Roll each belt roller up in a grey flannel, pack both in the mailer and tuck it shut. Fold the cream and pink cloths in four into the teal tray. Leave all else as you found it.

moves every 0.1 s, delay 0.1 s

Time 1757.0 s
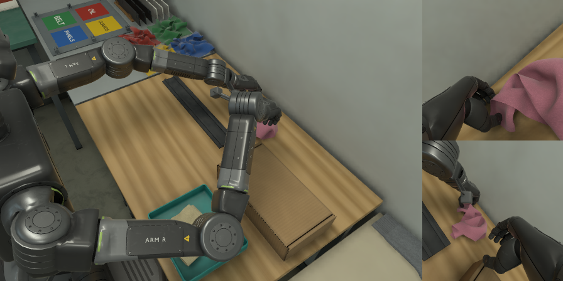C549 R535678420506599509557489582035t515522624i521572626m504572626r487573622l473575609e502663325 L536706476517598509411519458030t515475624i521430626m504431625r487431622l473428609e430643454

L497499499t500499500i500502500r500503500l500503500
L497499499t500493498i500504499m500502499r500503500l500503500
L496499499t500500501i500501500m500502500r500501500l500501500
L496499499500500501500t500498500i500504500m500504500r500503500l500503500
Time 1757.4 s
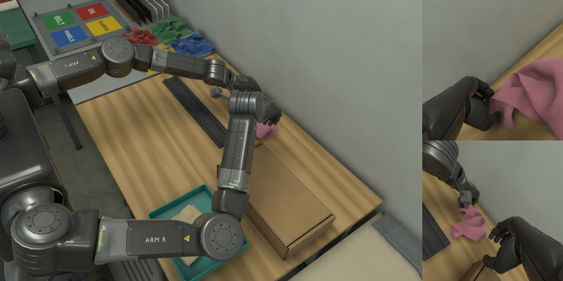C549 R535678420506599509557489582035t515522624i521572626m504572626r487573622l473575609e502663325 L535707475516598508411518458021t515470623i521434625m504432625r487436622l473434609e429642455

Lt500499501
L497499498t500497500i500504500m500504500r500503500l500503500
L496499498499500500500t500497500i500504500m500504500
L496499499t500496500i500504500m500504500r500503500l500503500
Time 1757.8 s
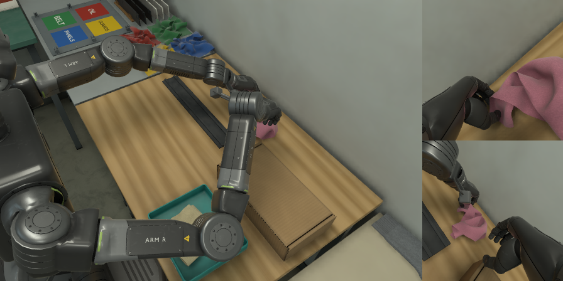C549 R535678420506599509557489582035t515522624i521572626m504572626r487573622l473575609e502663325 L534707475515599508411517458015t515468624i521438625m504437625r487439622l473437609e429642456

Lm500504500
L497499499t500492498i500504499m500501500r500504500l500504500
L497499498t502481493i499510496m501505498r500505500l500505500
L497499498499500501500t503471487i499516494m501508497
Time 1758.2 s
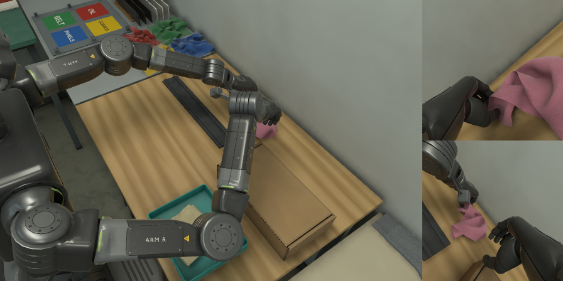C549 R535678420506599509557489582035t515522624i521572626m504572626r487573622l473575609e502663325 L534707475515599507411517458005t515462623i521443625m504441625r487442622l473440609e428641457

L497499499
L497499499l500501500
L497499499t504479489i499516493m500505498r500502500l500502500
Lt504478489i499517493
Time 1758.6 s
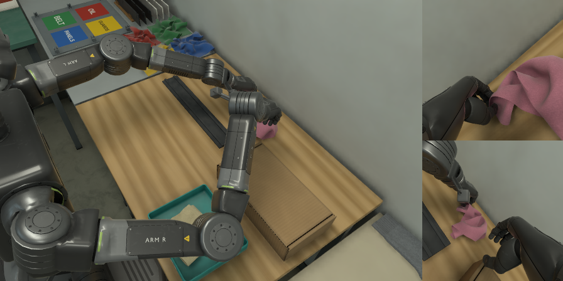C549 R535678420506599509557489582035t515522624i521572626m504572626r487573622l473575609e502663325 L533707474514599506411516458000t515455621i521443625m505445623r487446622l473444609e428641457

Lr500502500l500502500
Lm500505498
Li500518493m500506498l500501500
Lr500501500
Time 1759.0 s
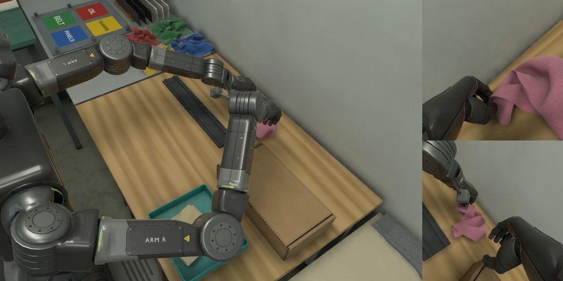C549 R535678420506599509557489582035t515522624i521572626m504572626r487573622l473575609e502663325 L533707474514599506411516458000t515454621i521443625m504446623r487448622l473446609e428641457

Ll500501500
Lt503478489i497518493r500501500l500501500
Lm501505498r500501500
Lt503479489m501506498l500501500
Lt503479488i495518492r500502500l500501500
Lm500507497
